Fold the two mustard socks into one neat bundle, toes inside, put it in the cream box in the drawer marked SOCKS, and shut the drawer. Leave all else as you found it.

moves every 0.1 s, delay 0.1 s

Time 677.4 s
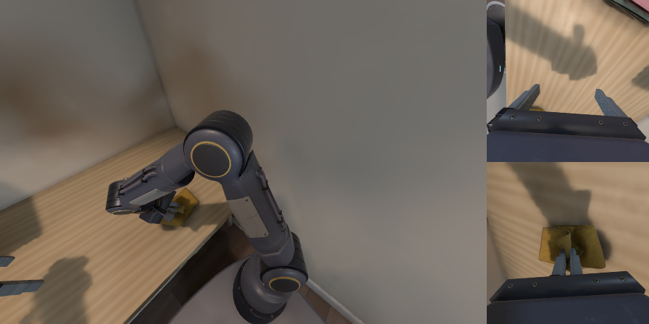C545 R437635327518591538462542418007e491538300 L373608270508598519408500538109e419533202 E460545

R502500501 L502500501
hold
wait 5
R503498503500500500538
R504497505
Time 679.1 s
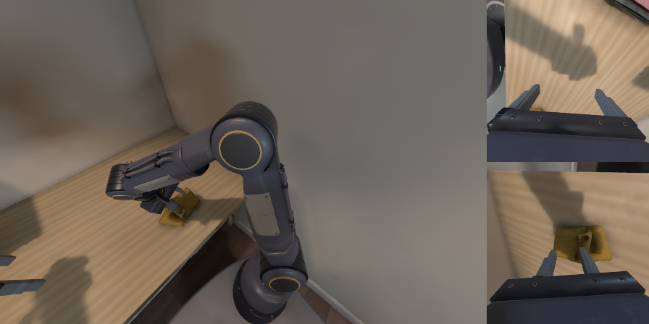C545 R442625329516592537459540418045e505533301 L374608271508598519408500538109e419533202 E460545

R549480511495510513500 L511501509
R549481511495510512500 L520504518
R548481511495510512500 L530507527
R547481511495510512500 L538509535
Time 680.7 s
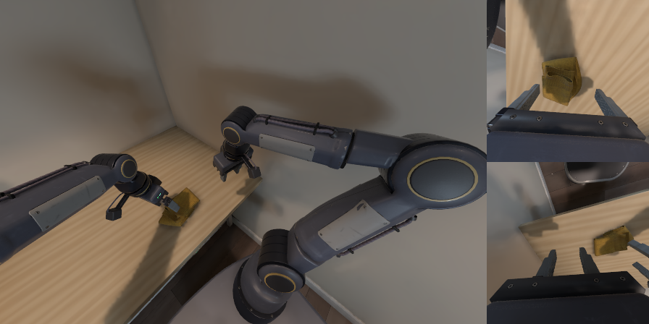C545 R488603340483597520424500435045e566540289 L432623326508598519408500538109e418538242 E460545

L511502509
hold
hold
hold
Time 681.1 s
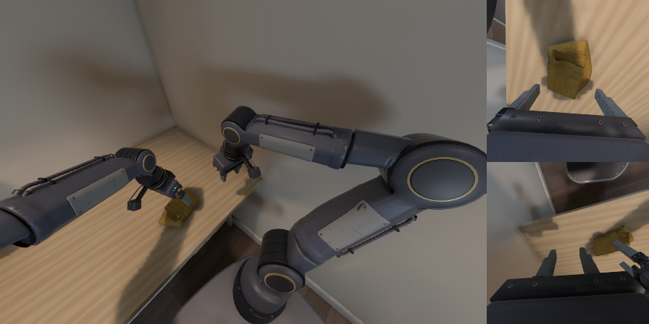C545 R488603340483597520424500435045e566540289 L438625332508598519408500538109e420540248 E460545

hold
hold
R499499498 L499499498
hold
L499499498
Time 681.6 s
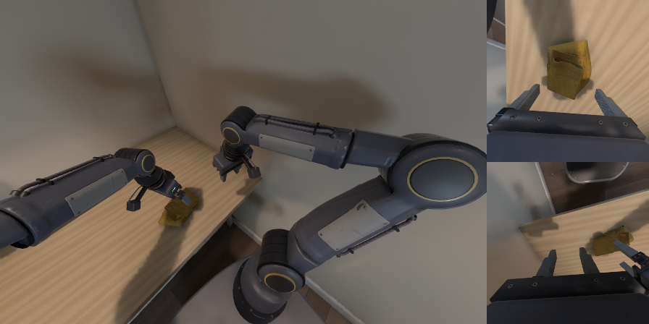C545 R488603339483597520424500435045e566540289 L438624331508598519408500538109e420540248 E460545

hold
hold
hold
L499508497
L499517495
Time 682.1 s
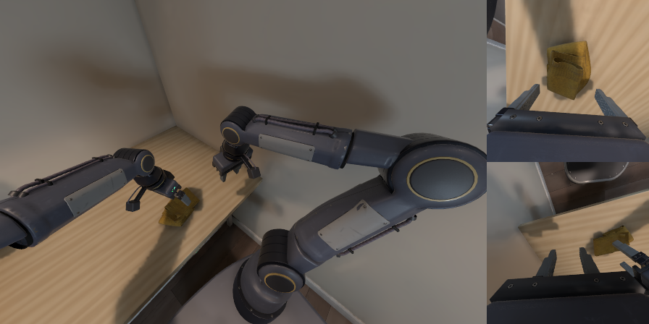C545 R488603339483597520424500435045e566539289 L438624331508598519408500538109e420540247 E460545

L499523495
L499525495
L499525497
L500522498
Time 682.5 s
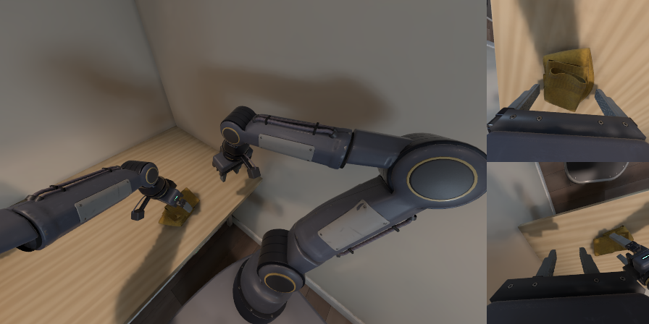C545 R488603339483597520424500435045e566539289 L437635330508598519408500538109e419541250 E460545

L500519499
L500516499
L500509499
hold
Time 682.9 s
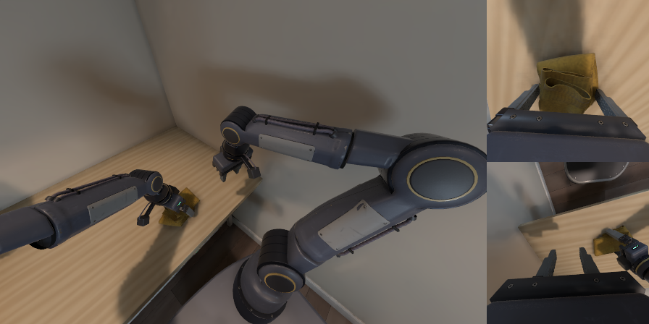C545 R488603339483597520424500435045e566540289 L437643330508598520408500538109e419543253 E460545

hold
hold
L500502498499500499460
L500502498499500499460
L500502498499500499460
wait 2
